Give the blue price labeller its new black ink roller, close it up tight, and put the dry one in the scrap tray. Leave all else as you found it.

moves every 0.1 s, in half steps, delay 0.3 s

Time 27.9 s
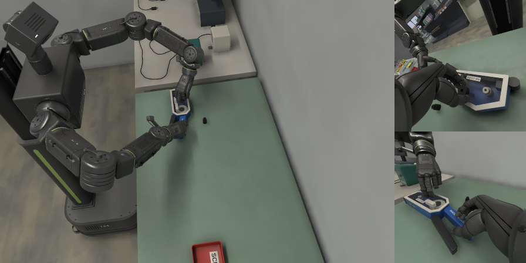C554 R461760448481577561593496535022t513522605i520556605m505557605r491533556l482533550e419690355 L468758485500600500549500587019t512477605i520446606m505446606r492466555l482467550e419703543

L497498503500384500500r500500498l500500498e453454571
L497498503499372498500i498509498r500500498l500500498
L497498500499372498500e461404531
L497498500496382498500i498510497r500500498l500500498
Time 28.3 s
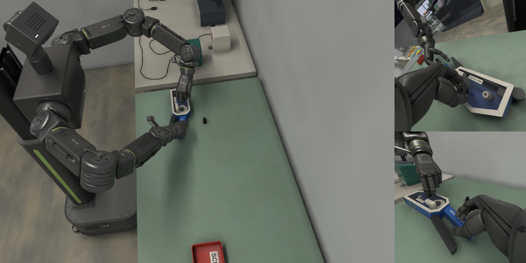C554 R462760448480577561593496535022t513522605i520556605m505557605r491533556l482533550e419690355 L468758485500600501517499599017t513476604i520446606m505446605r492466552l483467547e414699551

L496498498496394498500
L497498500496406498500
L496498501498418501500i499508498r499499499l500499499e498368393
Rm500500501 L495498504498428501500e499432440
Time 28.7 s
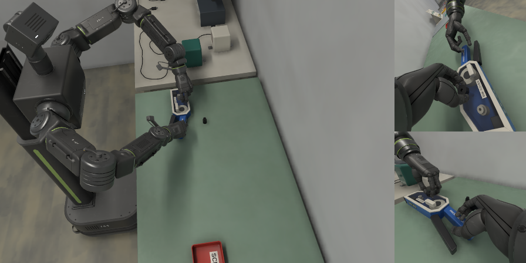C554 R461760448481577561593496535021t513522605i520556605m505556605r491533556l482533550e419690356 L468758485500600502451499587017t513476604i520447606m505447605r492467549l482467545e409683553

L495498504500434500500e503502497
L498498501499430498500e509546532
L501498502500412497500t502484495i498507497m500507497r500499499l500499499e518576537
L501498502500390497500e529572509
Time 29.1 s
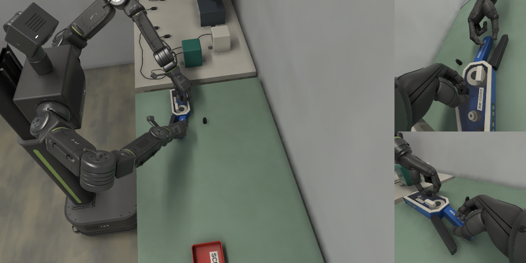C554 R461760447480577561593496535021t513522605i520556605m505556605r491533556l482533550e419689356 L467758485499600501418499557017t512477604i521448606m505447605r491466548l482466544e409668543

Rm500502501 L501498502500374497500
L501498502500366497500e543516427
L500498500502362499500e543490393
Rm500502501 L498498501502362499500e537478374
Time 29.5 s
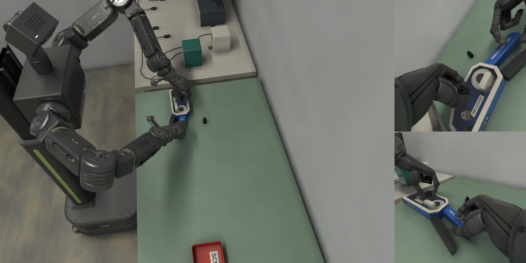C554 R462760448481577561594496535021t513522605i520556605m505555605r491533556l482533550e419689356 L467758485499600500401499512017t512477604i520448605m505447605r491465547l482465543e413678545

L497498500503362500500e525468357
Rm500502501 L497496500503364500500e517472357
L496496498503380500500e510484376
Rm499502500 L497496497502402499500e506496403
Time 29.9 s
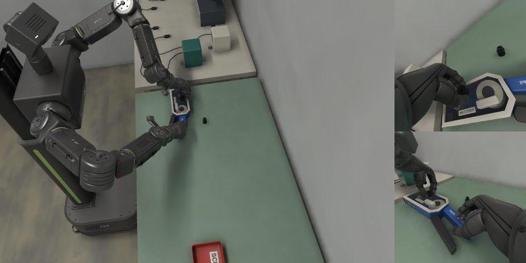C554 R461760448481577561593496535021t513522605i520556605m506556605r491533556l482533550e419689356 L468758486499600499424499434017t512477604i520448605m505447605r492465547l482465543e418675528

Rm499502500 L497496497502436499500
hold
Lt504484496i498508498m500508497r500499499
Rm500503501 L497498500
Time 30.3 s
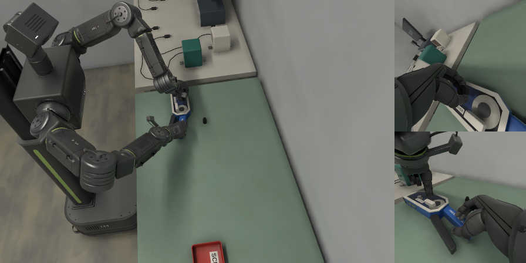C554 R462761447480577561593496535021t513522605i520556605m505556605r491533556l482533550e419689356 L468758486500600500469500405017t512477604i520448605m505447605r492465547l482465543e420673511

hold
Rm500503502
Lt501489497i499508498m500506498
Lt500496499i500503499m500502499
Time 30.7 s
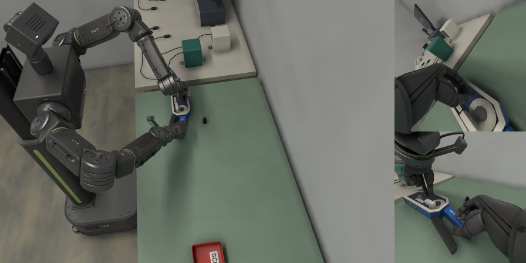C554 R461761447480577561593496535022t513522605i520556605m505557605r491533556l482533550e419689356 L468758485500600500478500402017t513476604i520447606m505447606r492464547l482465543e420674510

L498498501498502501500t500501500i500499500m500499500
L498498501498504501500t500501500
L498498501500510500500t500502500i499498500m500499500
L498498501499528498500t500502500i499498500m500498500
L498500501499552498500t500505499i499493499m500494499r500501501l500500501
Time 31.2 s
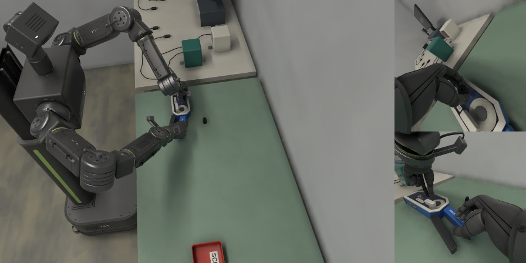C554 R462760447481577561594496535022t513522605i520556605m505557605r491533556l482533550e419689355 L468758485499600500477500403020t513478605i521445606m505445606r492464547l482465542e420674510

L497500503500582500500t500507500i500492499m500491499e488484557
L497500503500608500500m500494499r500500504l500501503e489494588
L497500503498626501500r500501504l501503504e487516624
L497498500498634501500r500501506l501501505e481526637
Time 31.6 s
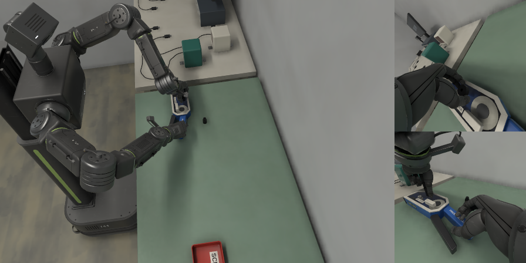C554 R461760447481577561593496535022t513522605i520556605m505557605r491533556l482533550e419689356 L468758485500600500455500411031t513482604i520439605m505439605r492465547l482465543e419671514

Rm500502501 L497498500499638498500e475540643
L497498500499638498500i500501500r500500503l500500502e466548639
L497498503499638498500l500500502
L498500504499636498500r500500501e460550608
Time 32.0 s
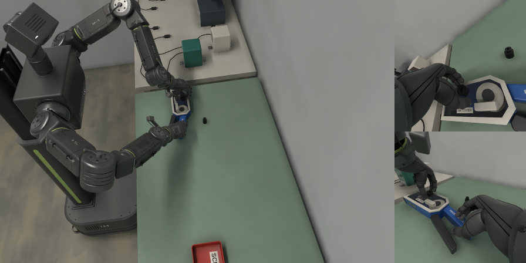C554 R462760447481577561594496535022t513522605i520556605m505557605r491533556l482533550e419689356 L468758485499600500408499461037t513485605i520436605m505436605r492466554l482467548e416674533

L498500504497628500500
L498500504497618500500
L500498503496610498500
L503496500495606497500
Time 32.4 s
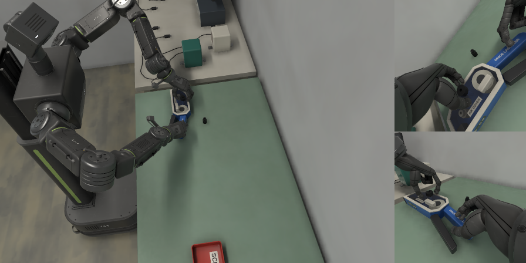C554 R461760447481577561594496535022t513522605i520556605m505557605r491533556l482533550e419689355 L467758485498600502406498534037t513486605i520437605m505436605r492466555l482467550e410681551

L503496500495604497500
L503496500496610498500
Rm499501501 L500498503497622500500e526598488
L498498501496632501500
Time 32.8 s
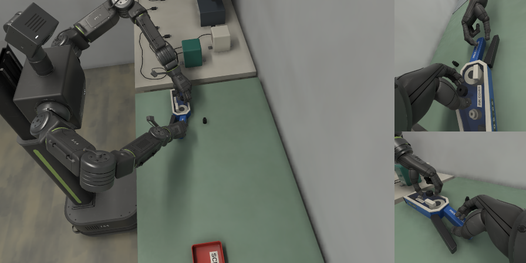C554 R461760447481577561593496535022t513522605i520556605m505557605r491533556l482533550e419689356 L467758485499600502441498581037t513486605i520437605m505436605r492466555l482467550e409688556

L496498498496638501500e552564429
L496498495494626500500
L497498497496608501500e546512416
Rm500501501 L496498498497576500500
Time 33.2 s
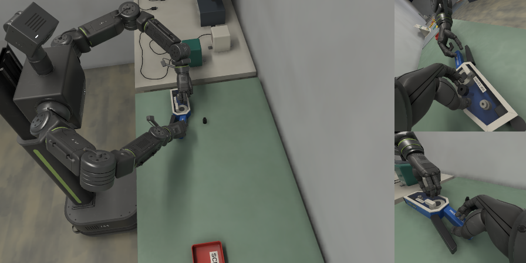C554 R462760448481577561594496535022t513522605i520556605m505557605r491533556l482533550e419689355 L468758486500600502505498600037t513486605i520437605m505436605r492466555l482467550e414702552

L497498500
hold
hold
hold
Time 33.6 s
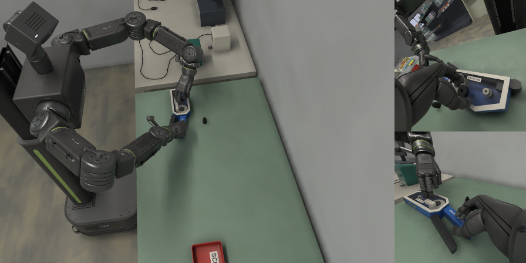C554 R462760448481577561593496535022t513522605i520556605m505557606r491533556l482533550e419689355 L467758485500600500551500586037t513486605i520437605m505436605r492466555l482467550e420704542

hold
L500498503t499496500i500503500m500503500
R497504500 L500498503500496500500t499495500i500504500m500504500
Lt500495500i500504500m500504500
R497506500m499501500 L500500503500494500500t500495500i500504500m500504500
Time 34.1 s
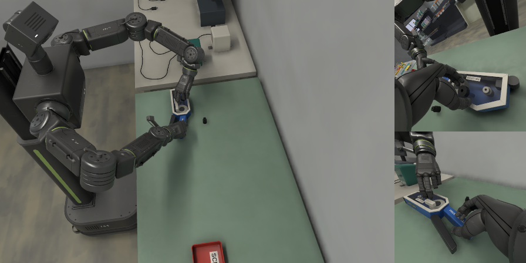C554 R462760448481577561594496535022t513522605i520556605m505557606r491533556l482533550e419689355 L468758485500600500553500585033t513484605i520438605m505438605r492466555l482467550e420704541

L498500501t500496500i500504500m500504500
Rm499500500 L498500501500494500500t500496500i500504500m500504500
Lt500495500i500504500m500504500
Rm499500501 L498500501500492500500t500501500i500504500m500504500
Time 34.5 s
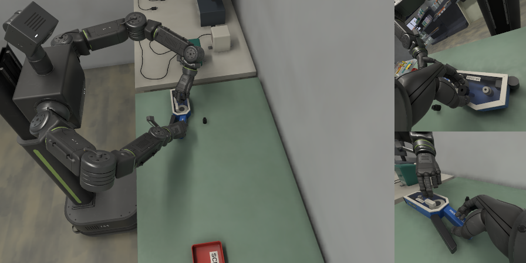C554 R461761448481577561593496535022t513522605i520556605m505557605r491533556l482533550e419689356 L468758486500600500551500586024t513479605i520443605m505442605r492466555l482467550e420704542

L499498498500474500500i500502500m500502500e492492518
L500500500500450500500t501493498l500500499
L498500501502416499500t501486496i499504498m500504498r500500498l500500498e467474563
L498500501500390500500t501483495i499506498m500506497
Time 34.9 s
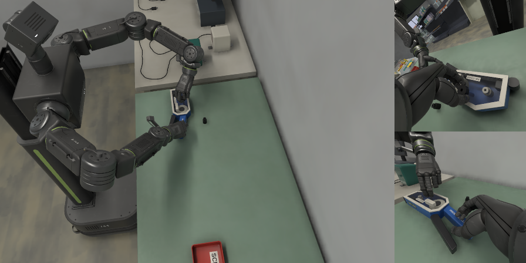C554 R461761448481577561593495535022t513522605i520556605m506557605r491533556l482533550e419689356 L468758486500600500547500588021t512479605i520446605m505445605r492466555l482467550e419703543

L498498501500374500500t501485496m500507497r500500498l501500498e452438564
Rm499499501 L497498500499370498500i499507498r500500498l501499498
L497498500497378497500r500500498
L497498497496390498500i498507498r500500498l500500498e483366465
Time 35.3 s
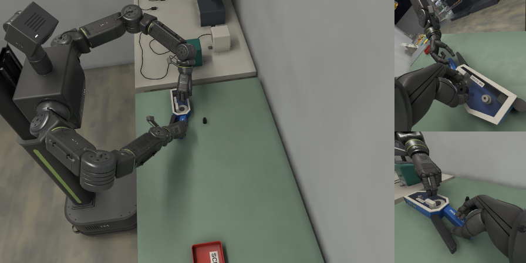C554 R461761448481577561593495535022t513522605i520556605m505557605r491533556l482533550e419689356 L468758486500600502496498600017t512475604i520446605m506445605r492466553l482467548e413698553

L499498498496400498500
L498498501497414500500r500500498l500500498e497354389
L497498503498426501500e497414426
L497498503498434501500t503485496r500500498l500499498e500486484
